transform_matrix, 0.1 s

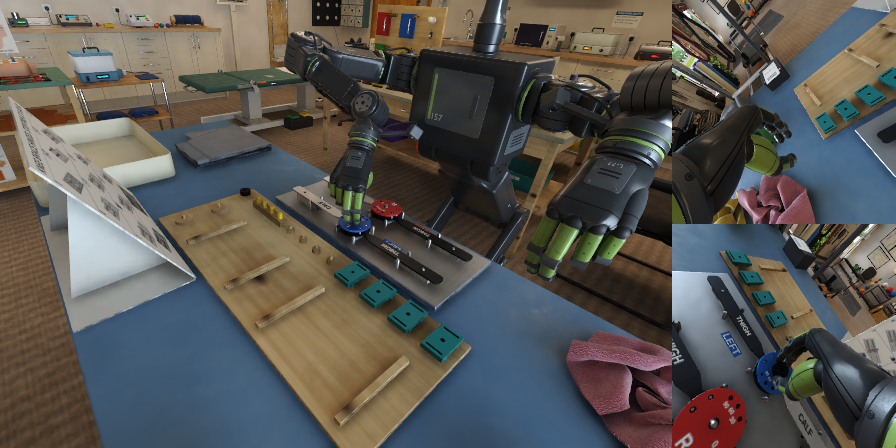R 456 26 63, 1 -1 -100, 87 49 0, 18, tips 14 31 124, 23 64 125, 6 63 125, -10 40 61, -21 40 55. L 479 391 181, 0 1 -100, -100 -1 0, 24, tips 15 -27 125, 24 -67 125, 6 -67 125, -10 -40 66, -21 -39 60. Base. Camera 906 457 440, -57 -62 -55, -76 65 4
right matrix: -0.492 0.870 0.005 0.456 0.870 0.492 -0.007 0.026 -0.008 0.001 -1.000 0.063; gripper: 0.018; thumb: 0.014 0.031 0.124; index: 0.023 0.064 0.125; middle: 0.006 0.063 0.125; ring: -0.010 0.040 0.061; little: -0.021 0.040 0.055
left matrix: 0.008 -1.000 -0.001 0.479 -1.000 -0.008 0.008 0.391 -0.008 0.001 -1.000 0.181; gripper: 0.024; thumb: 0.015 -0.027 0.125; index: 0.024 -0.067 0.125; middle: 0.006 -0.067 0.125; ring: -0.010 -0.040 0.066; little: -0.021 -0.039 0.060
base: 0.000 0.000 0.000

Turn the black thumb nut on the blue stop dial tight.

right matrix: -0.066 0.998 0.002 0.456 0.998 0.066 -0.010 0.027 -0.010 0.001 -1.000 0.063; gripper: 0.003; thumb: 0.018 0.056 0.114; index: 0.022 0.051 0.121; middle: 0.006 0.052 0.120; ring: -0.010 0.040 0.058; little: -0.021 0.040 0.053
left matrix: 0.008 -1.000 -0.002 0.479 -1.000 -0.008 0.008 0.392 -0.008 0.002 -1.000 0.181; thumb: 0.015 -0.027 0.124; little: -0.021 -0.039 0.059
